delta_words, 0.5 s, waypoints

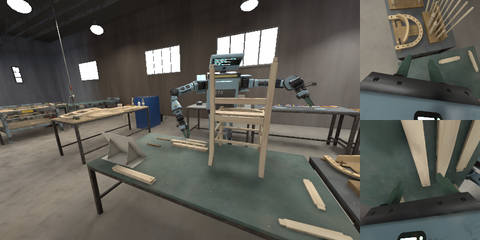R 63 519 1406, 35 92 -18, 44 1 90, 82. L 1011 175 1062, 36 82 -45, -78 0 -62, 43. Base. Camera 1248, -1 24 97, 100 4 0

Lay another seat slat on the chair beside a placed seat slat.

R right 14 down 114 away 1 tipaway 1 cw 1 L right 0 B500500500
